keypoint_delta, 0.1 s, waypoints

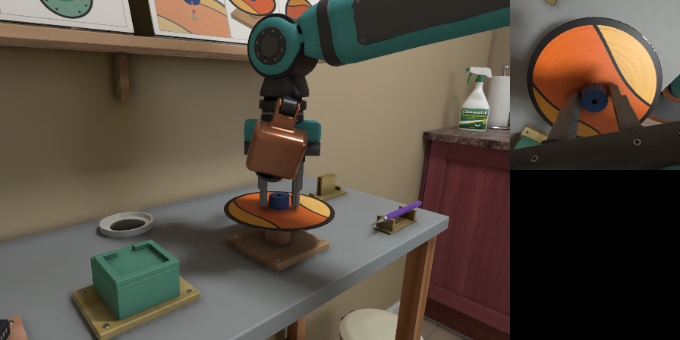R 42 182 534, 0 100 0, 100 0 0, 39. Camera 265, 1 25 97, 100 -2 0

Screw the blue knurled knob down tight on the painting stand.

R501500500502500479494501522
